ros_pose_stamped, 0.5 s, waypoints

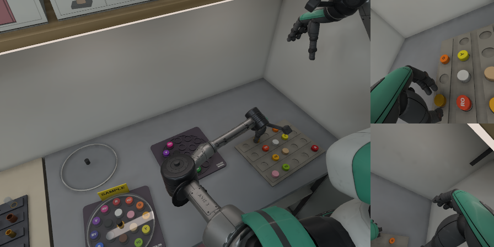R 570 -133 424, 0 0 -100, 100 0 0, 96, tips 15 -12 123, 21 106 124, 4 106 125, -13 107 122, -28 104 102. L 536 -46 49, 0 1 -100, -77 64 0, 33, tips 15 -23 124, 24 -71 126, 6 -71 126, -10 -40 66, -22 -39 59. Base. Camera -14 377 821, 66 -14 -73, -24 -97 -3
right_pose: {position: {x: 0.5700, y: -0.1326, z: 0.4236}, orientation: {x: -0.707, y: -0.707, z: 0.000, w: 0.000}}
right_gripper: {position: 0.0960}
right_thumb: {thumb_x: 0.0149, thumb_y: -0.0120, thumb_z: 0.1231}
right_index: {index_x: 0.0211, index_y: 0.1056, index_z: 0.1242}
right_middle: {middle_x: 0.0039, middle_y: 0.1063, middle_z: 0.1253}
right_ring: {ring_x: -0.0125, ring_y: 0.1067, ring_z: 0.1216}
right_little: {little_x: -0.0281, little_y: 0.1044, little_z: 0.1022}
left_pose: {position: {x: 0.5357, y: -0.0465, z: 0.0494}, orientation: {x: -0.422, y: 0.907, z: 0.001, w: 0.003}}
left_gripper: {position: 0.0334}
left_thumb: {thumb_x: 0.0149, thumb_y: -0.0227, thumb_z: 0.1242}
left_index: {index_x: 0.0236, index_y: -0.0710, index_z: 0.1256}
left_middle: {middle_x: 0.0059, middle_y: -0.0713, middle_z: 0.1256}
left_ring: {ring_x: -0.0099, ring_y: -0.0402, ring_z: 0.0658}
left_little: {little_x: -0.0217, little_y: -0.0390, little_z: 0.0594}
base: {forward: 0.0000, left: 0.0000, turn_left: 0.000}

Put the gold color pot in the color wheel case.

right_pose: {position: {x: 0.5699, y: -0.1326, z: 0.4237}, orientation: {x: -0.707, y: -0.707, z: 0.000, w: 0.000}}
left_pose: {position: {x: 0.5368, y: -0.0482, z: 0.0276}, orientation: {x: -0.426, y: 0.905, z: 0.002, w: 0.002}}
left_gripper: {position: 0.0250}
left_thumb: {thumb_x: 0.0149, thumb_y: -0.0277, thumb_z: 0.1242}
left_index: {index_x: 0.0236, index_y: -0.0650, index_z: 0.1256}
left_middle: {middle_x: 0.0059, middle_y: -0.0653, middle_z: 0.1256}
left_ring: {ring_x: -0.0099, ring_y: -0.0403, ring_z: 0.0658}
left_little: {little_x: -0.0210, little_y: -0.0397, little_z: 0.0586}
